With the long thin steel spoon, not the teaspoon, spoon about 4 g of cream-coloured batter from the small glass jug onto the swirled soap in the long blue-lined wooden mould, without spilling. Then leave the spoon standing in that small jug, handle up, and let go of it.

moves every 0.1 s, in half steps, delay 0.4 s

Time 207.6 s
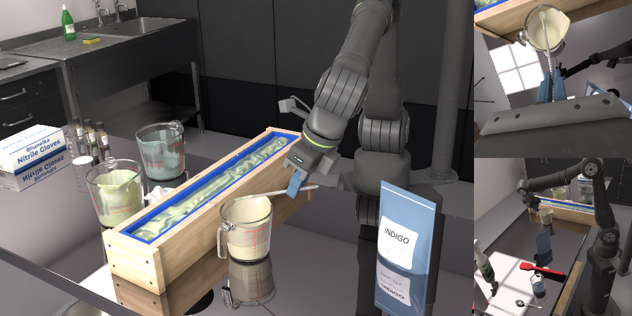C526 R520621461472593522558498581006

R482546513479500471500
R490548508489500482500
R494538506494500490500
R498522502
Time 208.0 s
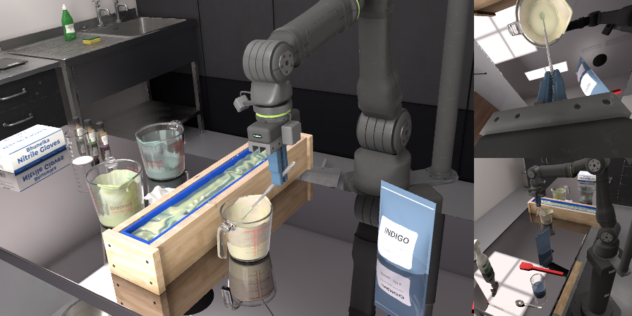C526 R513619465510599495557498582006

R500510500504500506500
R508520492525500535500
R521530481548500565500
R537522467562500584500
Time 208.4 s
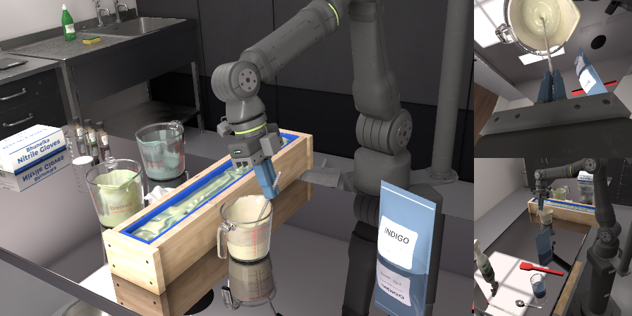C526 R510628468525596484557499582006

R545512463565500590500
R535522473565500590500
R520530487560498584500
R512504492537498553500
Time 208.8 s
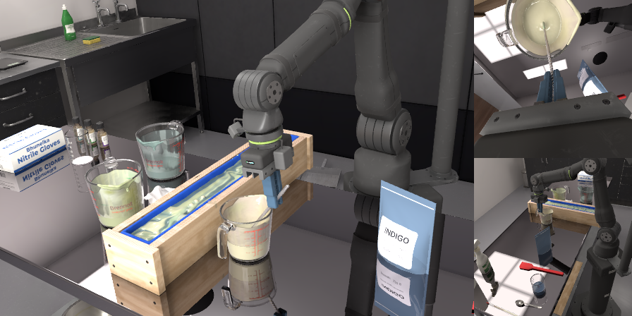C526 R512633466502600502557497582006

R510472494
R506470498
R504488498500500500500
hold
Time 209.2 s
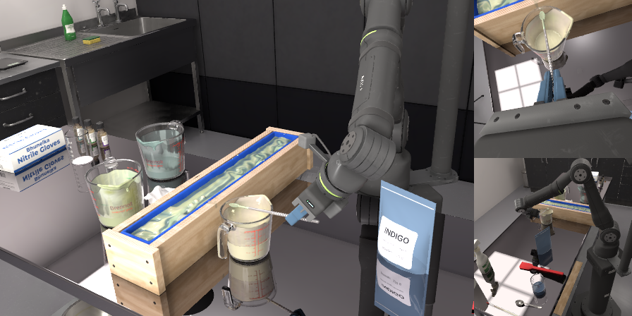C526 R520638460440565547559496581006

hold
hold
hold
hold
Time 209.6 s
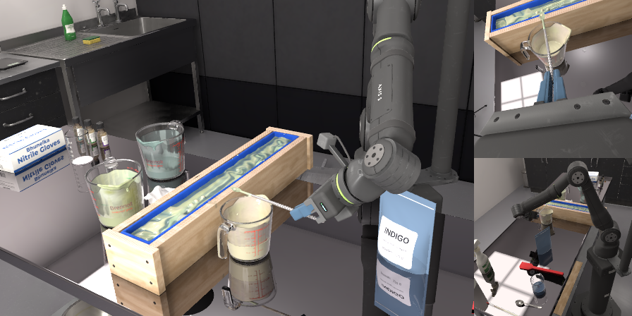C526 R521633460438563547559497581006

hold
hold
hold
hold
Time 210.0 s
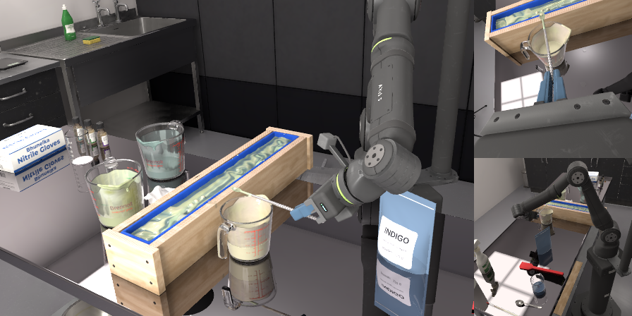C526 R521633460438563547559497581006

R494498502
R488498506
R478498513
R469500521
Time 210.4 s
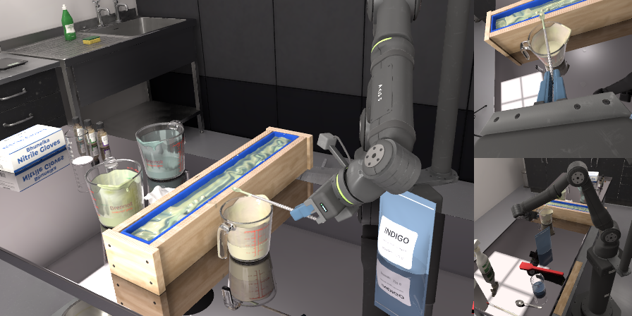C526 R521633460438563548559497581006

R455500529
R445500532
R441500536
R441502536
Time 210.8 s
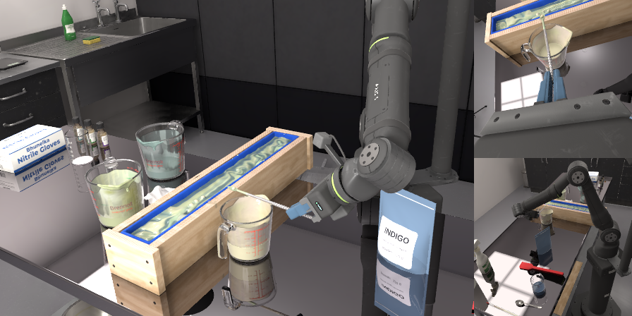C526 R518633461438563548559497581006

R445506534
R449508531498500498500
R461488523488500484500
R475464517475500465500
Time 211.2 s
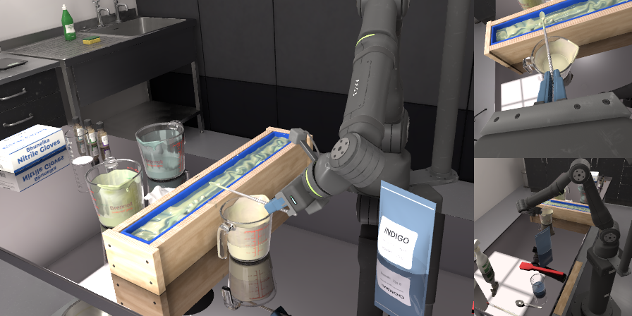C526 R507633468439563548559497580006

R482448515463500453500
R480444513459500447500
R475444517460500445500
R469448521460500445500
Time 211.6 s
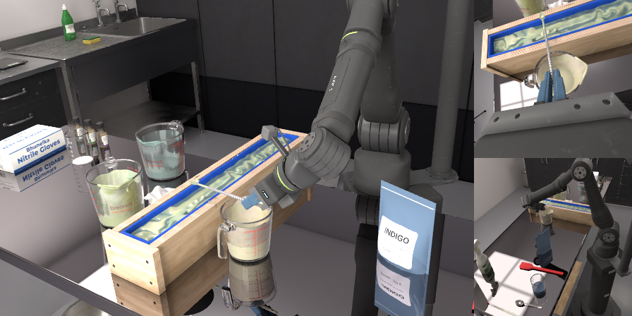C526 R497633475442568545559497581006

R461450527460500445500
R461458527463500451500
R471472521475500467500
R488490508490500486500
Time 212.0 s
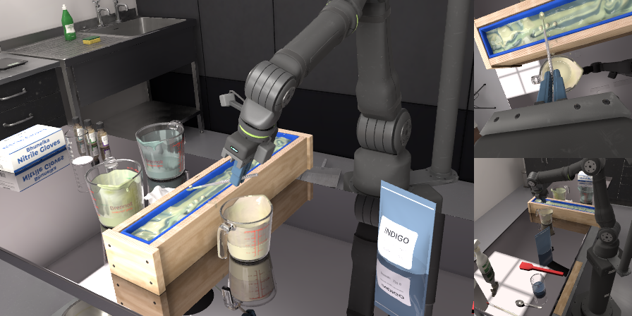C526 R492622478473594522558497581006

R500500500498500496500
R500498500500500500500
R504486498502500502500
R514474490504500504500
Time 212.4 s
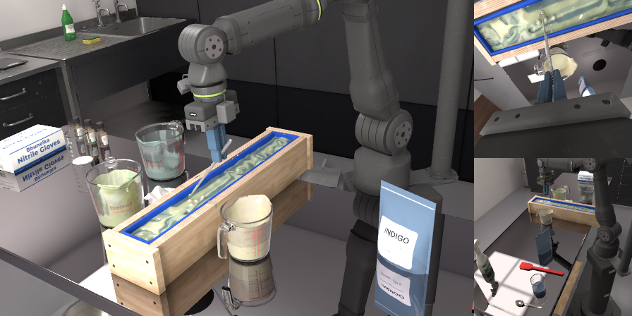C526 R485613483507600497557499582006

R539470475
R563476460502500504500
R582486448
R594496441500500500500
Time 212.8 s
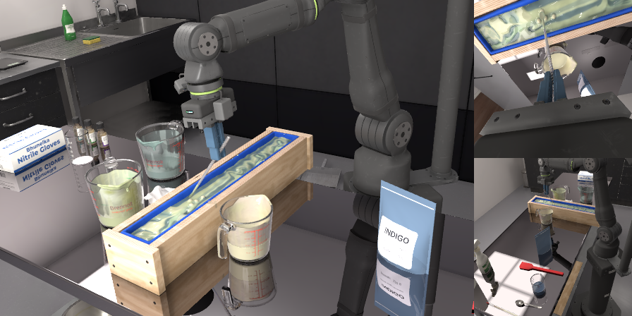C526 R485612483508600496557498582006

R594508443498500496500
R581522450494500492500
R543548475488500484500
R504572498483500477500
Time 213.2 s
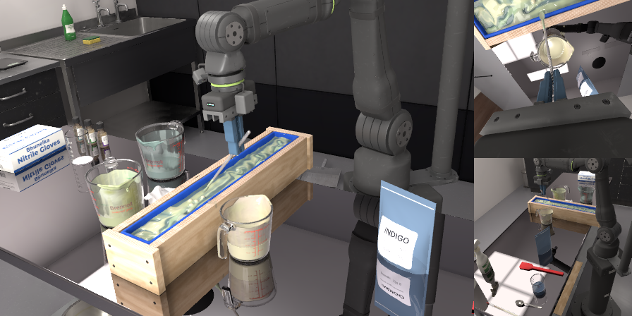C526 R497607475505600498557499582006

R488580508483500477500
R490566508488500484500
R492552506492500490500
R496534504496500494500
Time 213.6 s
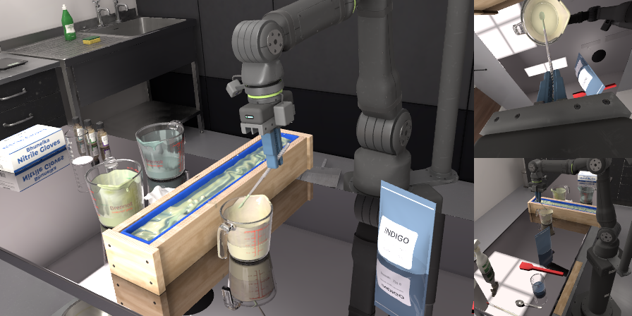C526 R513612466511599494557498582006

R498520502
R500510500504500506500
R508520492525500535500
R521530481548500565500
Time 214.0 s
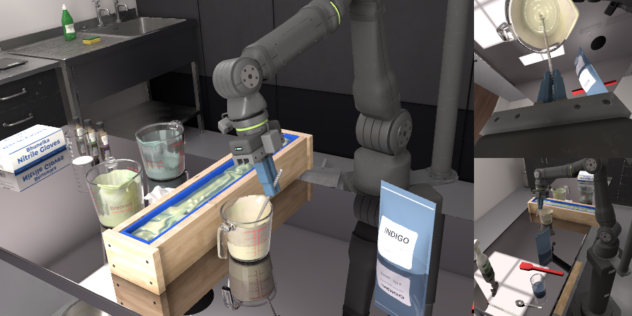C526 R511626467524596485557499582006

R535522469562500584500
R545512465565500590500
R537522473565500590500
R518530485560498584500
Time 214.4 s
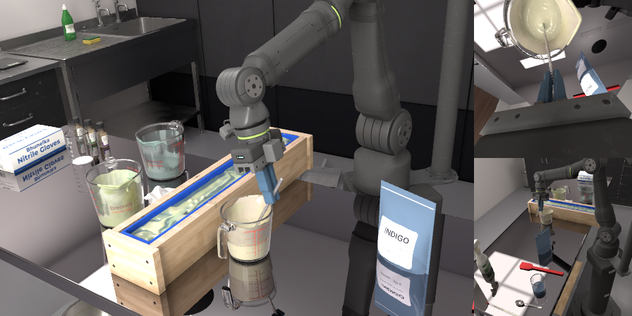C526 R511631467516598492557498582006

R512504490537498553500
R512472494
R506470500
hold
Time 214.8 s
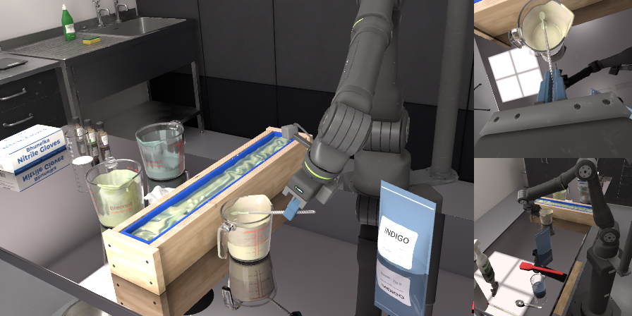C526 R519636461455582537559496581006

hold
R500500500
hold
hold
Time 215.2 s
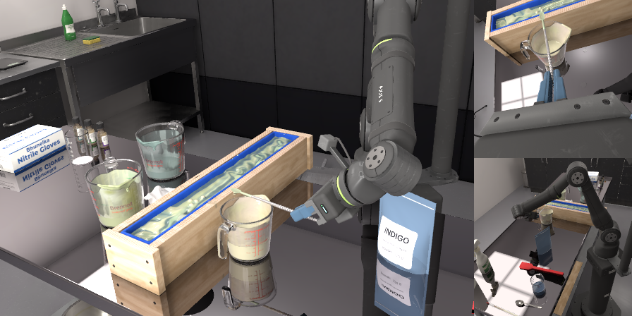C526 R521633460438562547559497581006

hold
hold
hold
hold
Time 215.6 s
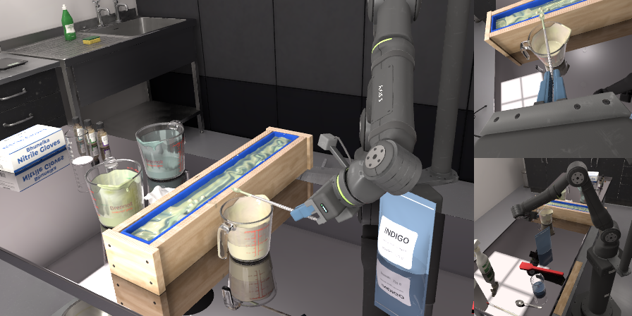C526 R521633460438562548559497581006

hold
hold
hold
hold
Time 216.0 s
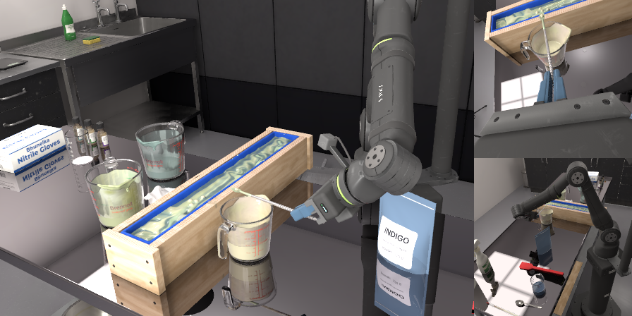C526 R521633460438562548559497581006

hold
hold
hold
hold
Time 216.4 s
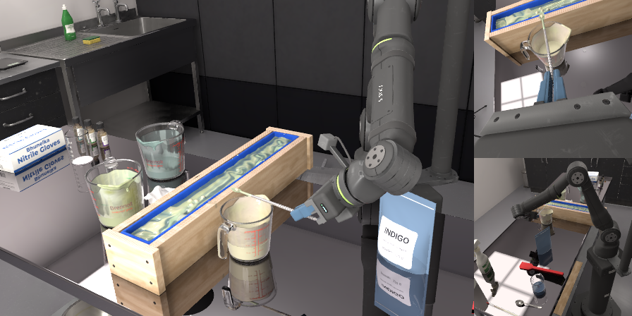C526 R521633460438562548559497581006

R500494500498500498500
R500490498496500494500
hold
R500498500
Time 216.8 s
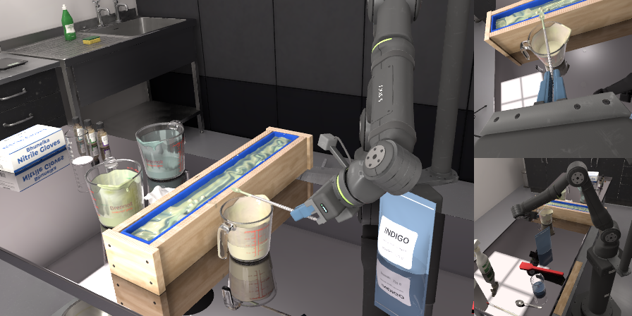C526 R521633460438562548559497581006

hold
hold
hold
hold
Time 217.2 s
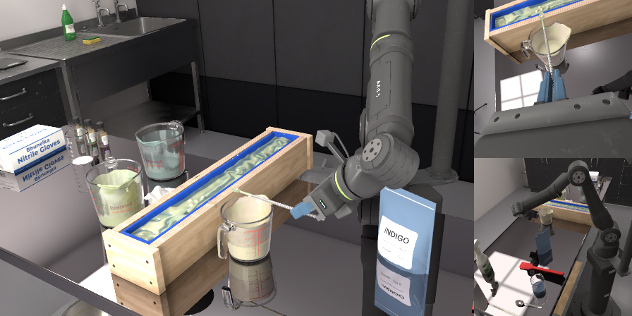C526 R521632459440565547559497581006

hold
hold
hold
hold
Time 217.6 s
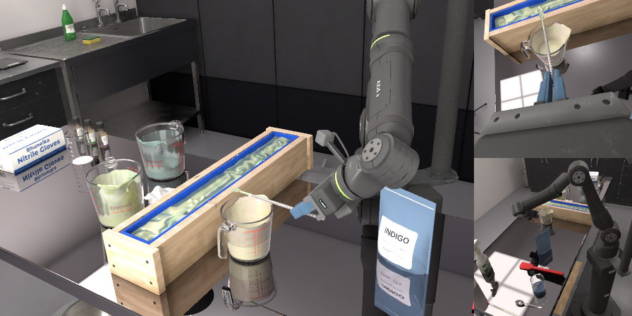C526 R521632460440565547559497581006

hold
hold
hold
hold
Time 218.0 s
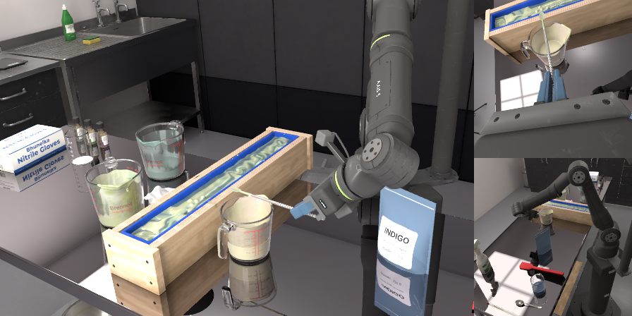C526 R521632460440565547559497581006

R502492500494500492500
R502480498487500482500
R500468500477500469500
R496460502469500459500
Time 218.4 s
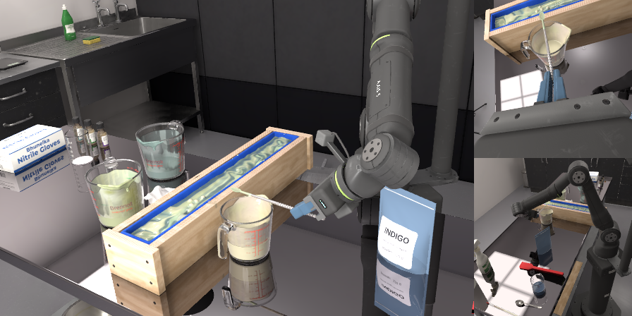C526 R521632460440565547559497581006

R492452508465500453500
R486452512463500449500
R480464515463500447500
R473474517461500447500
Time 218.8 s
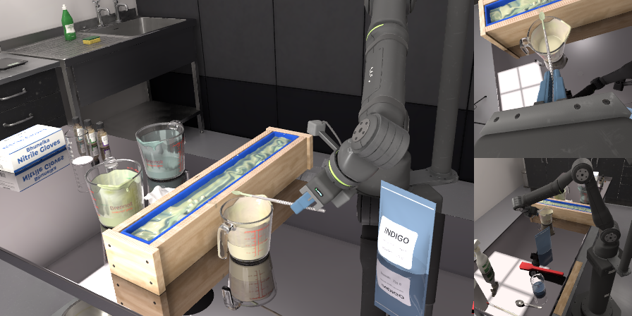C526 R521628459449576540559497581006

R469492521461500449500
R467510523463500451500
R473532519471500461500
R480546513479500471500
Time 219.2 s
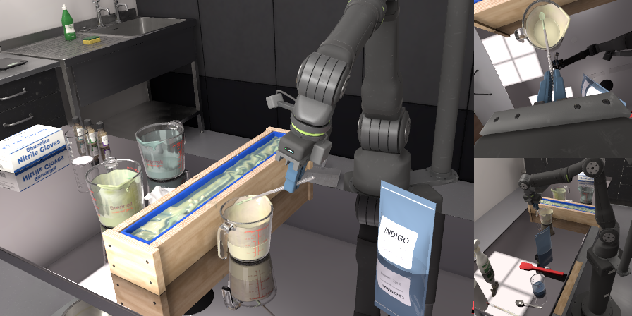C526 R518619462482597516557497582006

R490546508488500484500
R494538506494500492500
R498520502498500496500
R500512500504500504500
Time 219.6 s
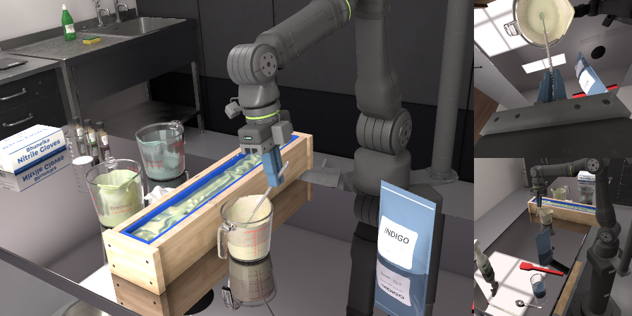C526 R512621466517598490556498583006

R510520492527500535500
R521530481550500565500
R537522467562500584500
R543512465564498588500
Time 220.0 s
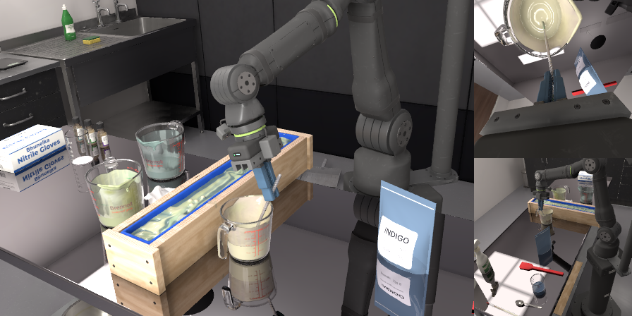C526 R510629467525595485556498583006

R537520471565498592500
R518528487558500584500
R514504490537500553500
R510472494
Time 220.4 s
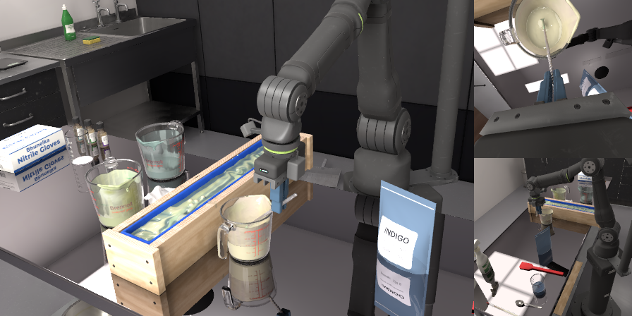C526 R514634464487598515558495582006

R506470498
hold
R500500500
hold
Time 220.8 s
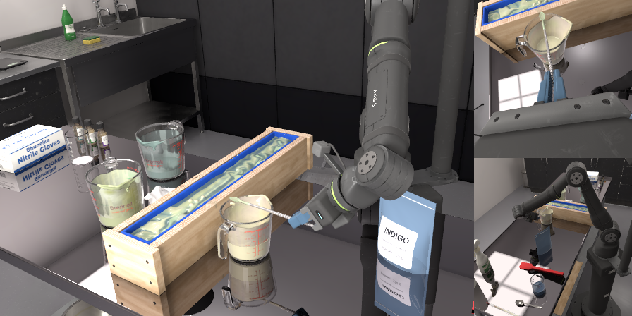C526 R520637460439563548559496580006

hold
hold
hold
hold
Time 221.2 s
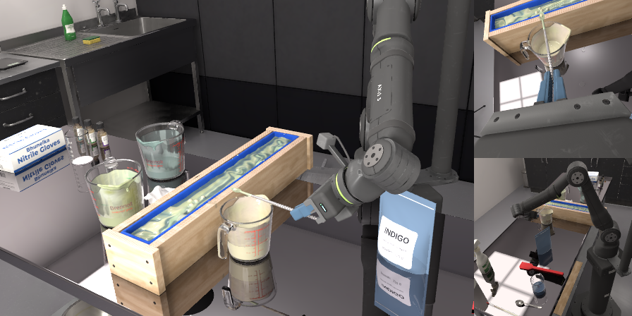C526 R521633460439563548560496580006

hold
hold
hold
hold
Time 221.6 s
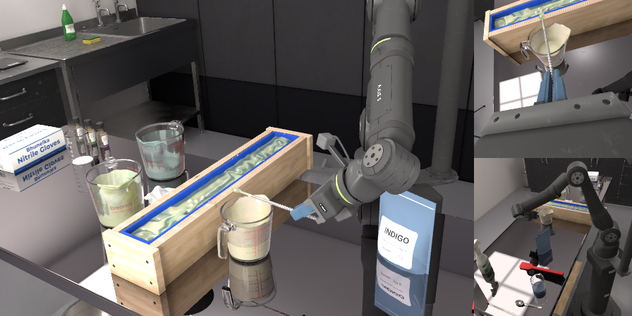C526 R521633460439563548560496580006

hold
hold
hold
hold
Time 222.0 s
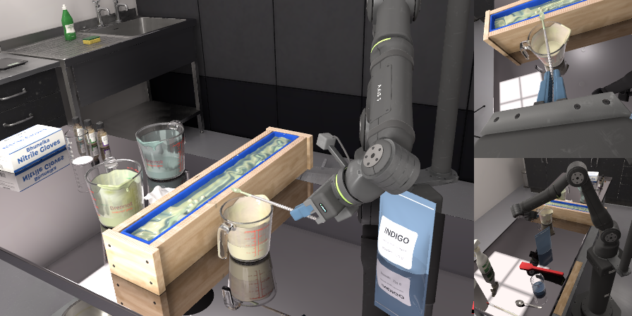C526 R521633460439563548560496580006

hold
hold
R502490498494498492500
R502480498487498482500
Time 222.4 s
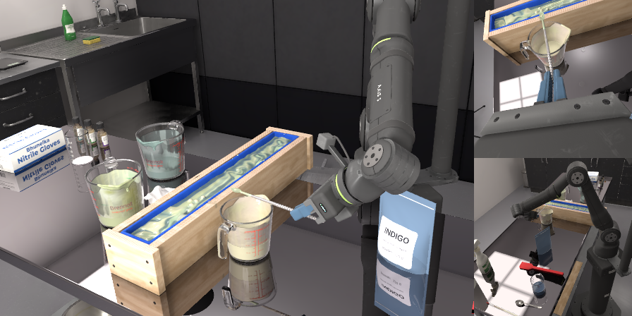C526 R521633460439563548560496580006

R500466500477500469500
R498456502469502459500
R492448508463502451500
R486452510461500449500
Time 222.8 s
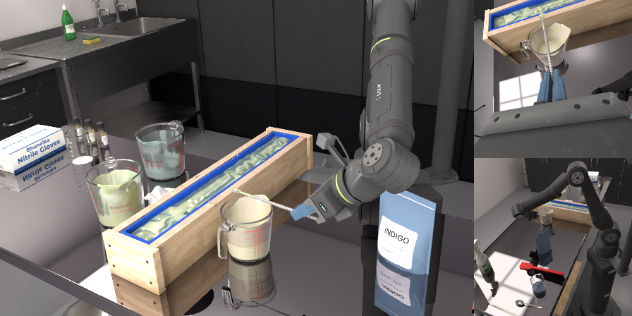C526 R521632459440565547559496581006

R480460515459500449500
R475472517461500449500
R469490523461500447500
R469510523463500451500
